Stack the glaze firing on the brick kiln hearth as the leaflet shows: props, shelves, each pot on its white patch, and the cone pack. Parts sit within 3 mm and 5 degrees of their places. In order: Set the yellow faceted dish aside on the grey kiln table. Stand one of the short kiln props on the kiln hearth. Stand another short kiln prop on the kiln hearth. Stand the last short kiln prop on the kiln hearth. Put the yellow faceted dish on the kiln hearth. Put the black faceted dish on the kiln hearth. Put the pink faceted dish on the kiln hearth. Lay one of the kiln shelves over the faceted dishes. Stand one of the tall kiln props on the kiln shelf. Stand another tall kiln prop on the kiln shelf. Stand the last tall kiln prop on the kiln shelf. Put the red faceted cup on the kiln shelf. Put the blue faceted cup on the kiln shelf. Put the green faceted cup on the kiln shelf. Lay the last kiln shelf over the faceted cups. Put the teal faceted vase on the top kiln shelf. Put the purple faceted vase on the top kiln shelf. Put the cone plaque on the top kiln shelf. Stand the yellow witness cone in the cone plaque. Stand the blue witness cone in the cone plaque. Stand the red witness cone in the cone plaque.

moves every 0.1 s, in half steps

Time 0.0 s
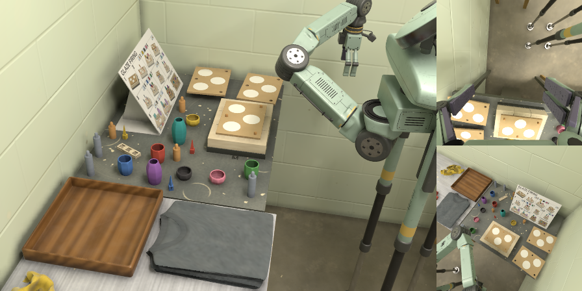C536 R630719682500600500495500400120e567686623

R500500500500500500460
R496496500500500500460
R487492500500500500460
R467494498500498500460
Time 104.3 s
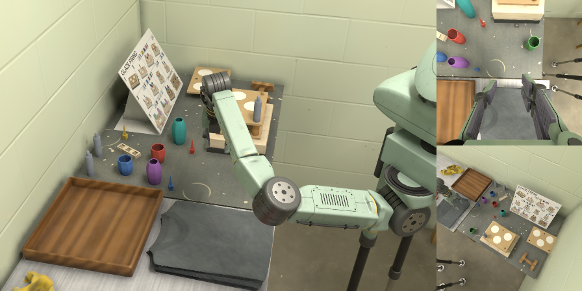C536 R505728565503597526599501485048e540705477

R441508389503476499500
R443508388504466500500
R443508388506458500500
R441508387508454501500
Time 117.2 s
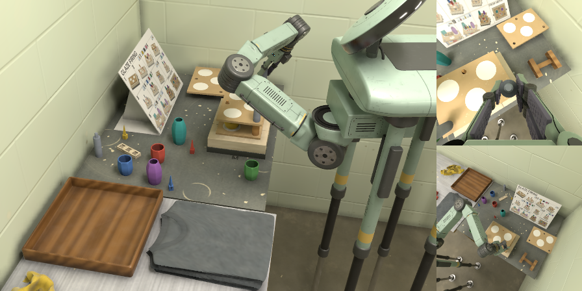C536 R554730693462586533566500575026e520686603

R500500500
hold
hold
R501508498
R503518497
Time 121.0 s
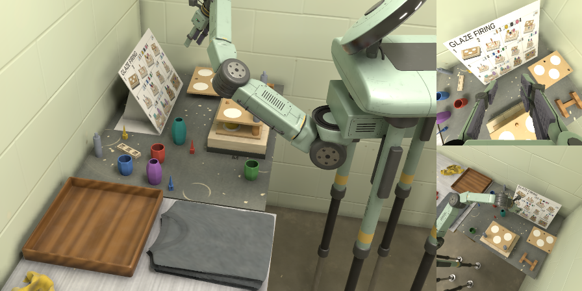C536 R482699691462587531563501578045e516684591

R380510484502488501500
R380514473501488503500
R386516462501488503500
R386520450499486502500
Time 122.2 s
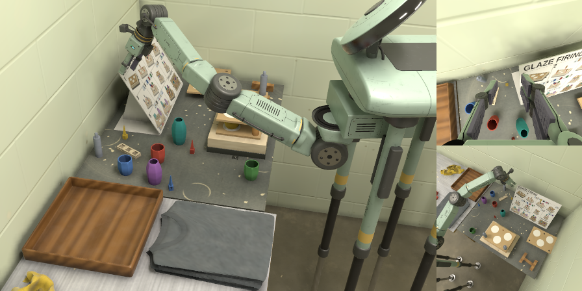C536 R427711658455587521543500590045e510692583

R493502491
R497500497
hold
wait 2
Re503490497
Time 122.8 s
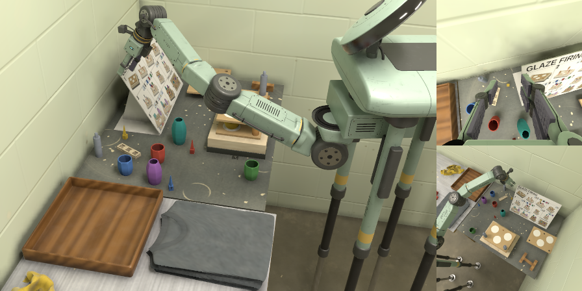C536 R426711658455587521542500591045e510693583

Re508478495
Re510474495
Re511474498
Re510478497
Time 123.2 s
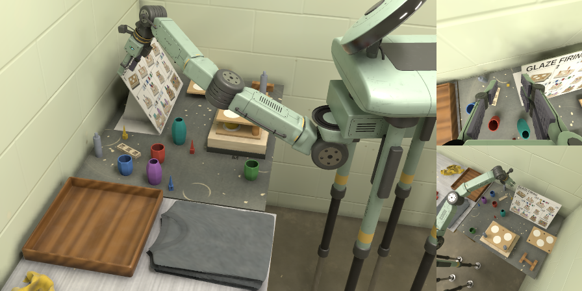C536 R426711658455587521542500591045e512688582

hold
hold
hold
R497494497500500500495
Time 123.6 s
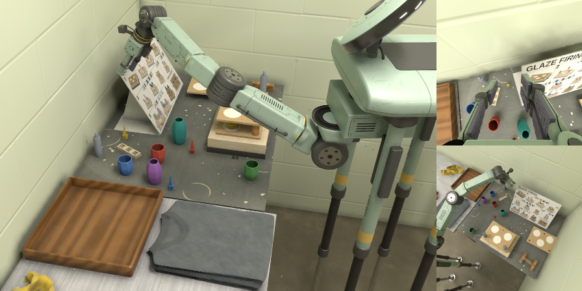C536 R426711658455587521542500591045e512686582

R493486491
R479486477
R463496461
R453522449
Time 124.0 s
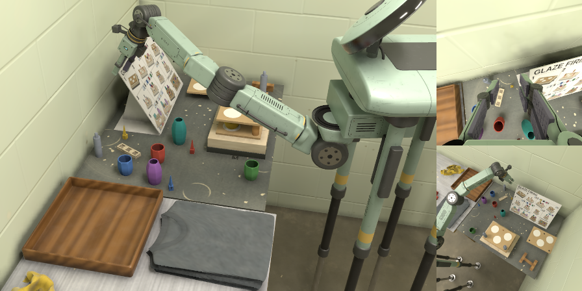C536 R421709652455587521542500591040e512686583

R446550439
R441574440500498500500
R443586447500496500500
R445594452500492500500
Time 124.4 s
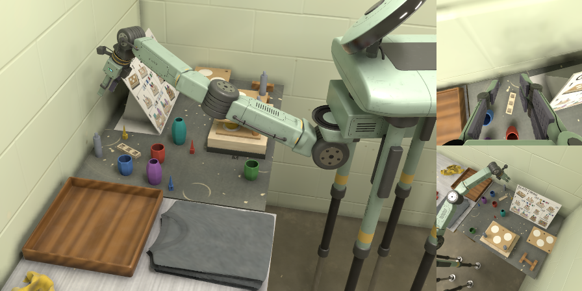C536 R409726639455587520541500591040e508694577

R448596455502490501500
R456592463502492501500
R464588470
R477572481
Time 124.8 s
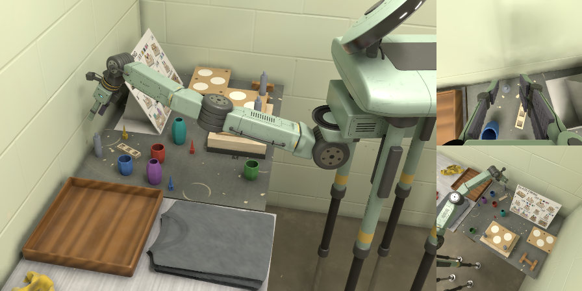C536 R400745632454587518536499593040e505704574

R487560489
R495538496
R499524497
R499508497
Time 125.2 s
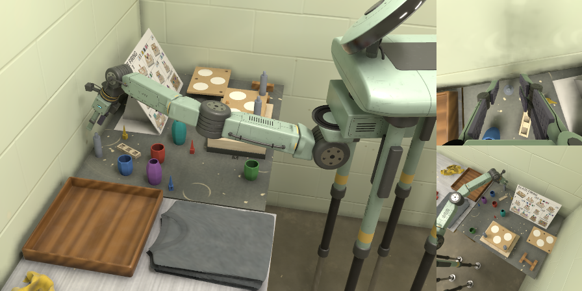C536 R399753631454587518536500593040e503709572

R500504500
hold
hold
hold
R500508500500500500508
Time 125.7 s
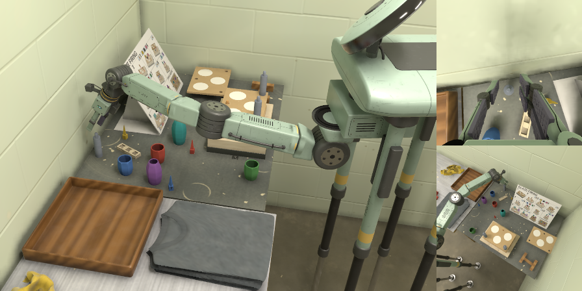C536 R399753631454587518536500593040e503709572

R500520500
R501542498
R503556499
R502562501
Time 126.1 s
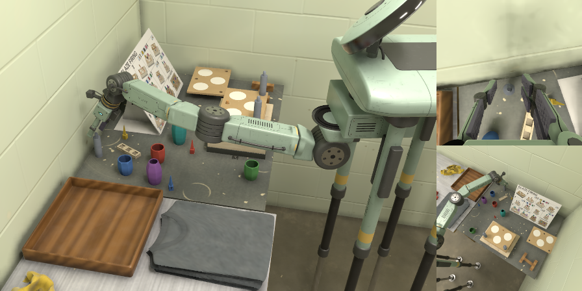C536 R399761631454587518536500593048e503712569

R500556500
R500548500
R500536500
R502526501
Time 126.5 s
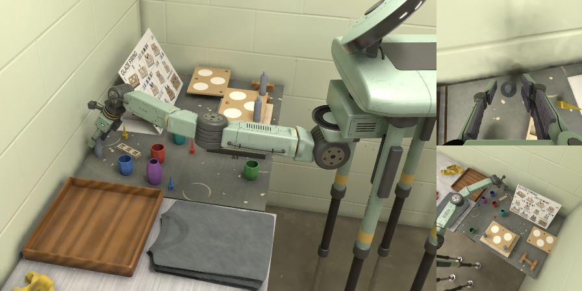C536 R399771631454587518536500593048e502717568

R500514500
R500506500
hold
hold
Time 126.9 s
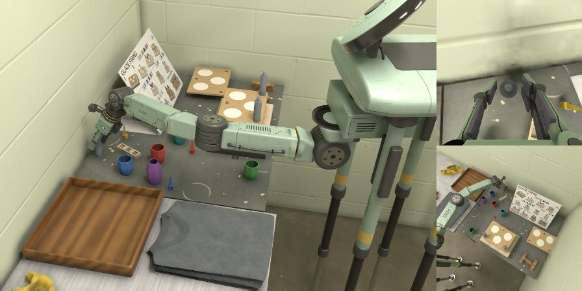C536 R399773631454587519536499593048e502718568

hold
R500500500500500500473
hold
hold
hold
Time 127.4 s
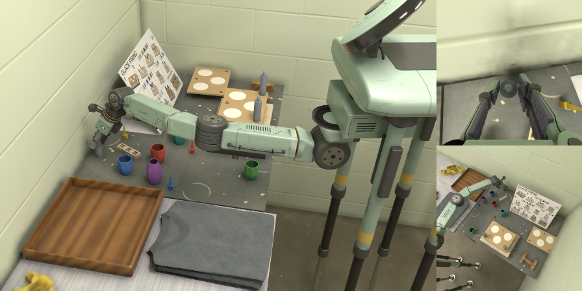C536 R399773631454587519536499593032e502718568

hold
hold
hold
hold
R500494500500500500490
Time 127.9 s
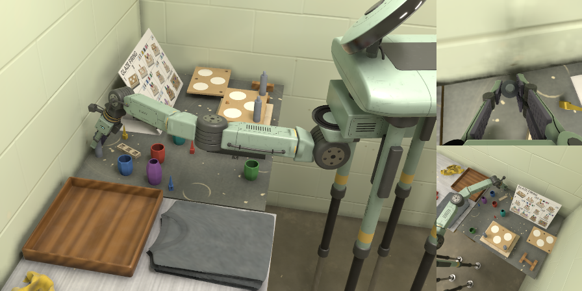C536 R399773631454587518536500593026e502718568

R500482500
R504464501
R509444503
R527432512
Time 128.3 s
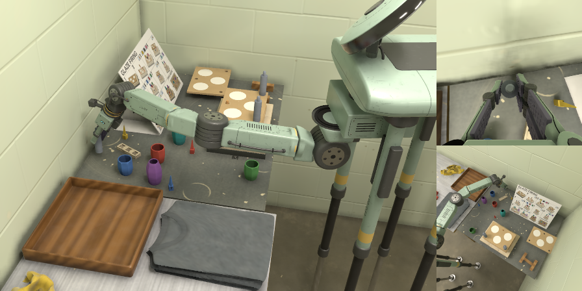C536 R400766631453587518536500593026e502714567

R556434523
R579440533
R596446540
R605452545e519438471
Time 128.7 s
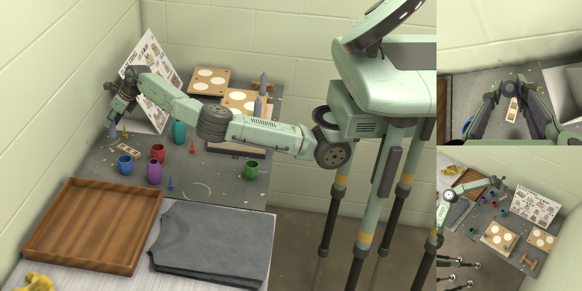C536 R413754637453586519536500593026e504702559

R607456544
R611458545e514462486
R609460546e503490492
R609460546e501498498
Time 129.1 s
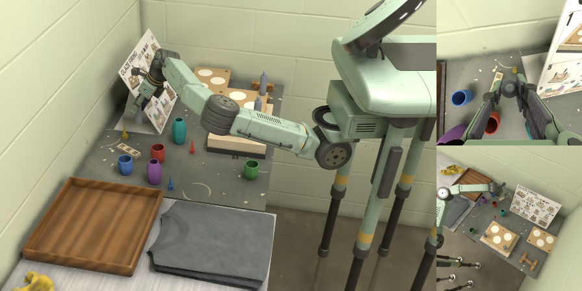C536 R439744648453586519536500593026e507694555

R611460545e497506508
R612460543e499500515
R612462543e496504522
R613462541e498498529
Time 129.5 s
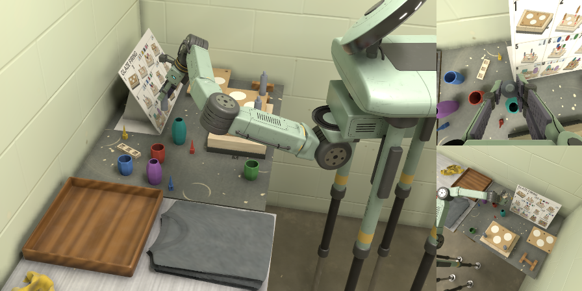C536 R462735657453586519536500593026e507694557

R615462540e500498536
R614462538e499500542
R615464536e504490546
R617466537e512474549
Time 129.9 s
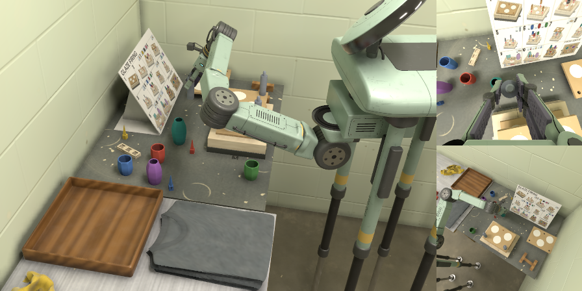C536 R487727665453586519536500593026e508693565

R618468537e517468553
R615478536e518472556
R602496531
R581514523
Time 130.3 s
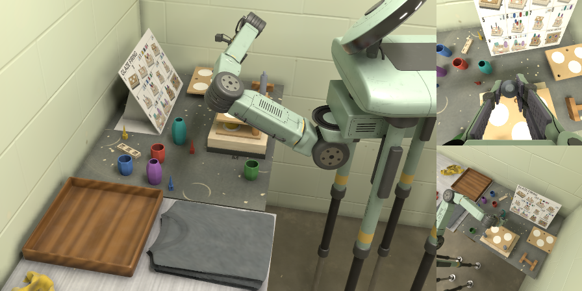C536 R511723672453586519536500593026e511687576

R556530516
R533534510
R513528505
R502518501
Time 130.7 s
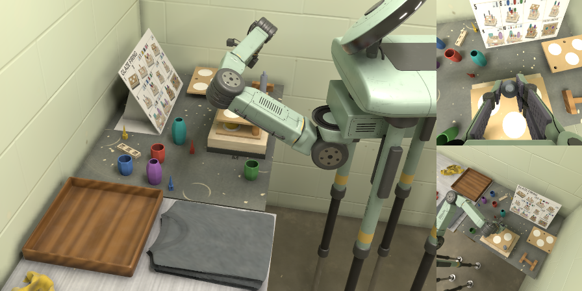C536 R519729675453587518536500593026e512687581

R500510500
hold
hold
hold
R498506499
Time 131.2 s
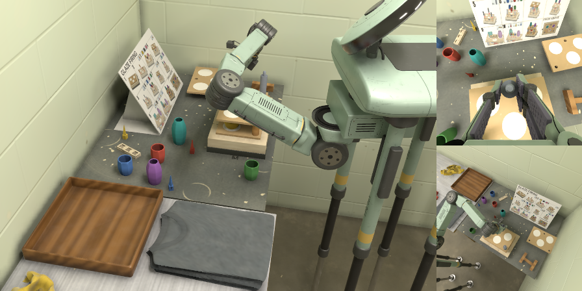C536 R519731675454587519536499593026e511688581

R498516499
R501526498
R501532498
R501530498
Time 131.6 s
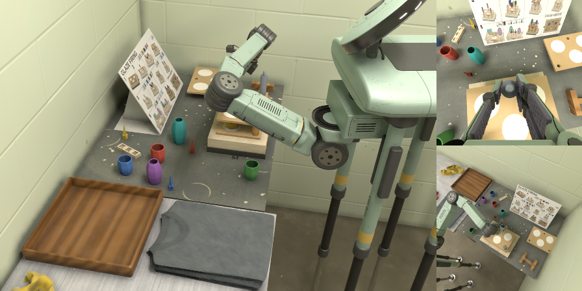C536 R519736674454587519536499593026e510690581

R500524500
R500514500
R500510500
hold
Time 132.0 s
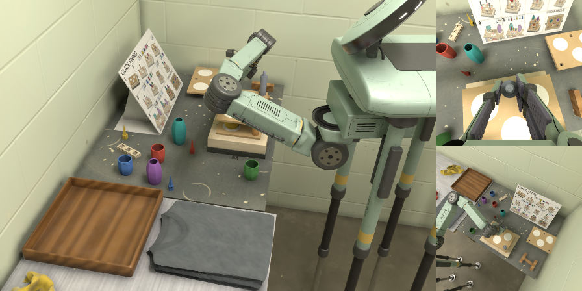C536 R519740674454587519536499593026e510692581

hold
R500500500500500500540
R500500500500500500540
R500500500500500500540
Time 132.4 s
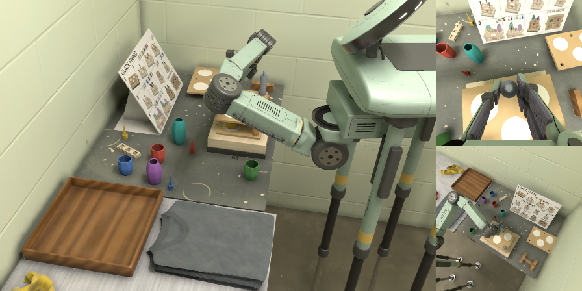C536 R519740674454587519536499593029e510692581

R500500500500500500540
hold
hold
hold
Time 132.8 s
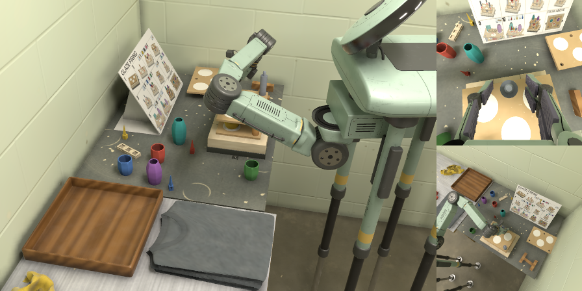C536 R519740674454587519536499593066e510692581

hold
R500498500
R500488500
R498472499
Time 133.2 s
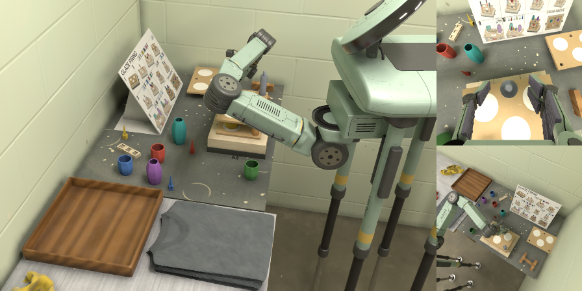C536 R519739674454587519536499593072e510691581

R498450499
R494432498
R473432486e505482481
R446444472e497494463
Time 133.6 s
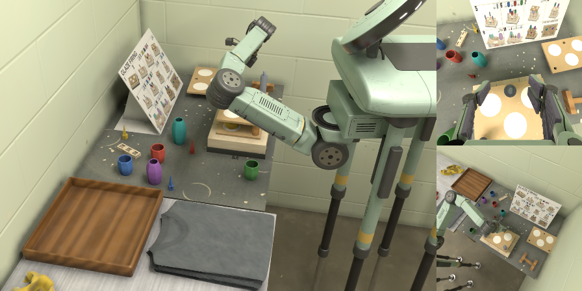C536 R516726673453587519536499593072e512687579

R415470460
R395498455
R391524449
R393540444
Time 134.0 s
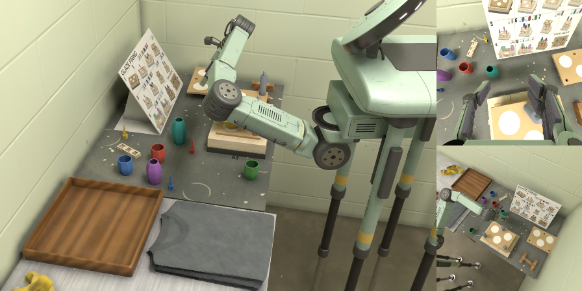C536 R496724664454587519536499593072e509690565

R403552434
R415558430500502500500
R421568424496508494500
R426570424494518487500
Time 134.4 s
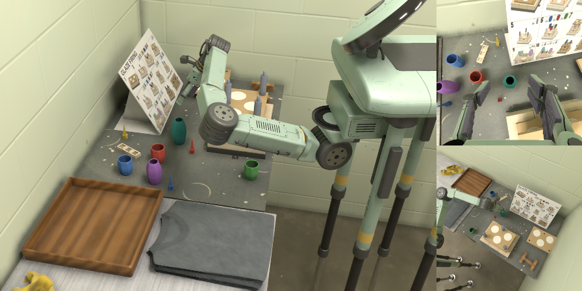C536 R479735651455587519537499593072e506700549

R428572422489528479500
R432572424486536476500
R436568430485536477500e498554471
R441564436485530482500
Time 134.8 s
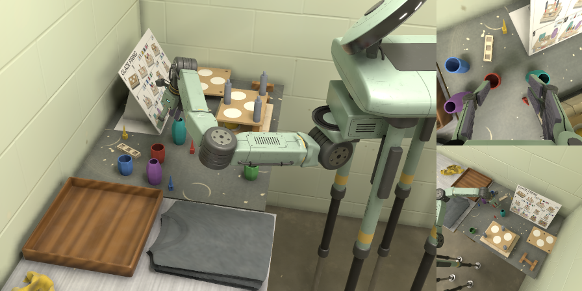C536 R462752633476595519559499581072e506712538

R453560449489518490500
R470548466
R485536482
R496524494500500500500
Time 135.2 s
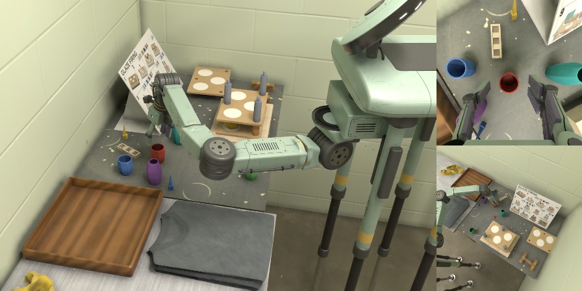C536 R455763624482597516565500576072e506718535

R501512503
hold
R500502500
R500500500
R500500500
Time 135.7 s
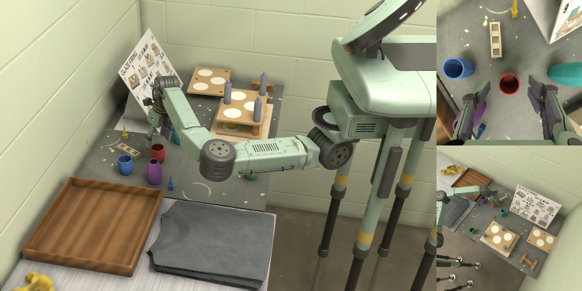C536 R455765624482597516566500576072e506719535

hold
R500502500
R500510500
R500522500
R501540498
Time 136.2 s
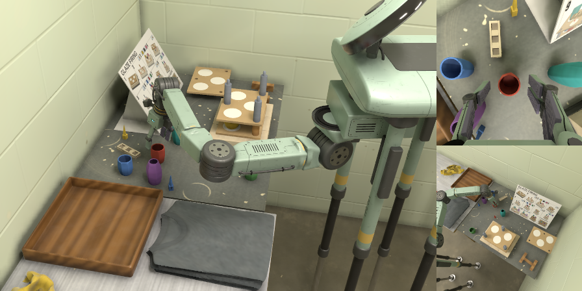C536 R455766624482597516566500576072e506720535

R501552498
R501548498
R500540500
R500526500
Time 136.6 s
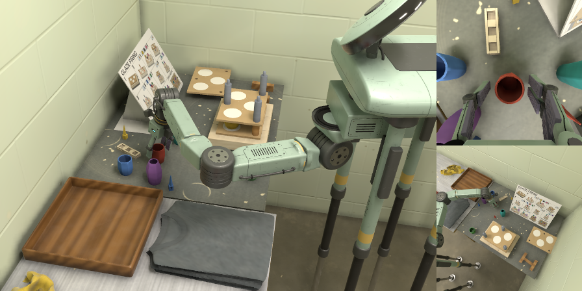C536 R455777624482597516566500576072e506725534

R500516500
R500508500
hold
hold
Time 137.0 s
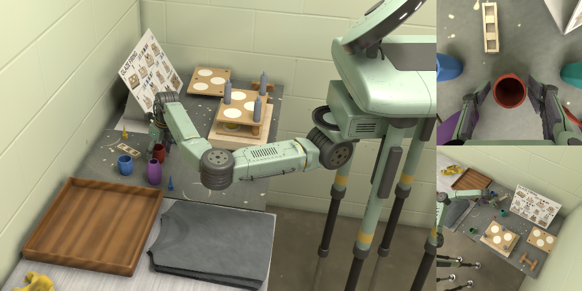C536 R455779624482597516566500576072e506726534

hold
R500498500499500502473
hold
R500500500500500500500
hold
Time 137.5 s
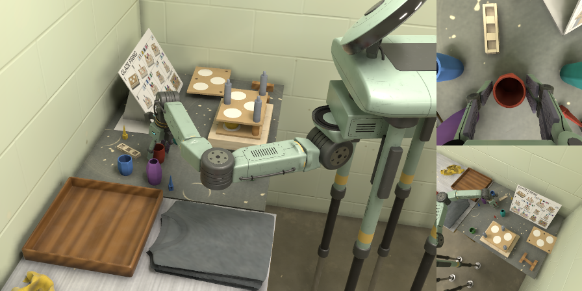C536 R455779624481597516566500576060e506726534

hold
hold
hold
hold
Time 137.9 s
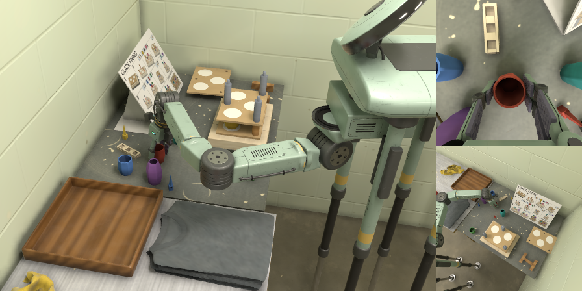C536 R455779624482597516566500576051e506726534

R500494500500500500490
R500482500
R504462501
R511444504
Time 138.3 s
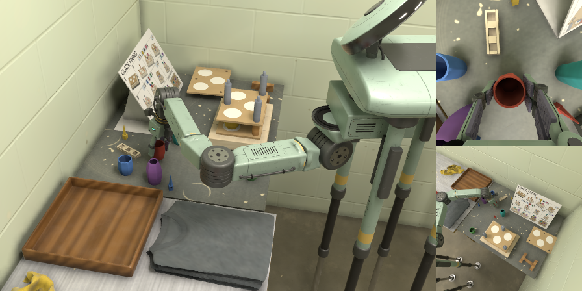C536 R455774624482597516565500576051e506724534

R531430509
R557424519500504500500
R581424528500510500500
R596428533499518497500e501466509
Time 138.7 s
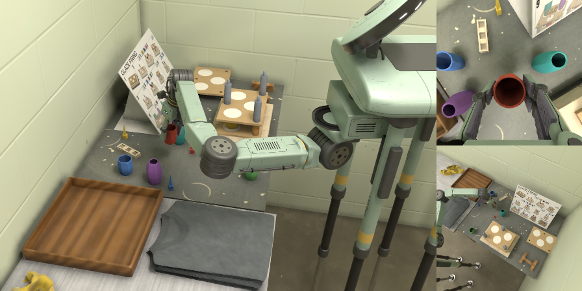C536 R469757629482597517569500572051e507715534

R605432534499524497500e500472511
R605436532499528497500
R608438536501530498500
R609442540501530498500
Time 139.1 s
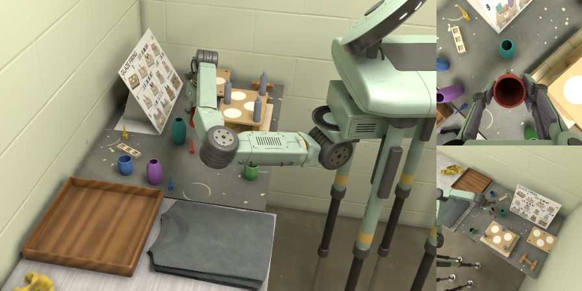C536 R492744636486597520582500557051e507709536

R611446545500530500500
R607448552498530499500
R606450560499532497500e492472569
R603454568501532498500e494474581
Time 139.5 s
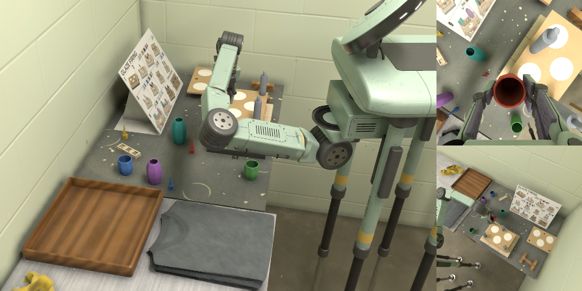C536 R515733648491597522593501537051e506701547

R601462573501528498500e498472587
R598470575501522498500e505470591
R595484573501516498500e507476590
R583508563500510500500
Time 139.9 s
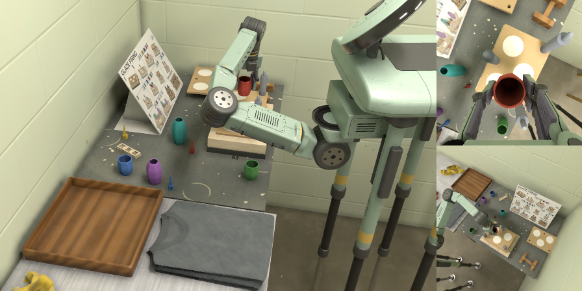C536 R535728664495597522597500522051e507695567

R566530548
R543544529
R520544514503500499500
R507532505
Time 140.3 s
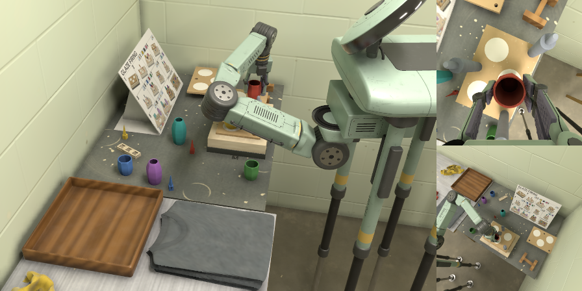C536 R543736669495597523598500521051e508695576

R502520501
R498508499
R498502499
hold
hold
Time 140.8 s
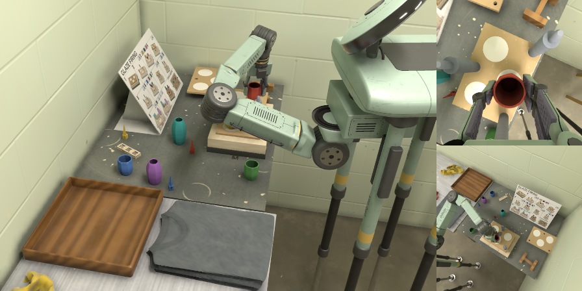C536 R543738669495597523598500521051e507697576

R500506500
R498514499
R498522499
R497526501
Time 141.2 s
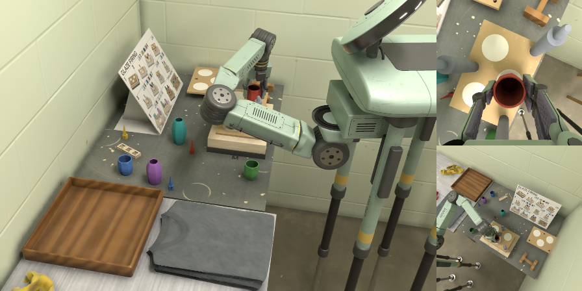C536 R543741669495597523598500521051e507698575

R497526501
R500520500
R501512498
R500506500
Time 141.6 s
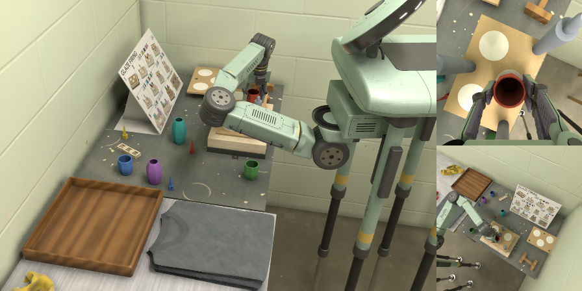C536 R543745669495597523598500521051e506700575

R500504500
hold
hold
R500502500500500500518
hold
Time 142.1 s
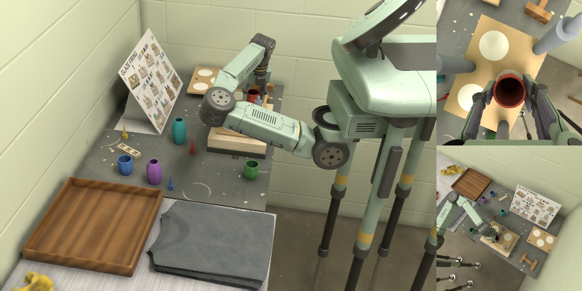C536 R543745669495597523598500521051e506700575

hold
hold
hold
hold
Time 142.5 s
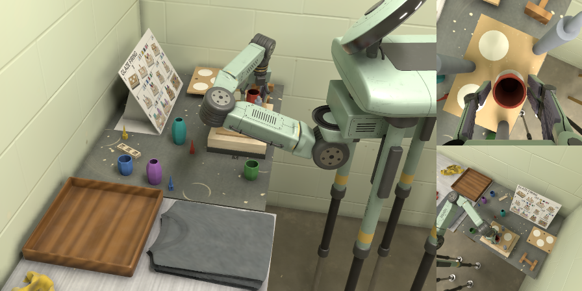C536 R543746669495597523598500521069e506700575

R500492500
R500480500
R498460499
R496440499
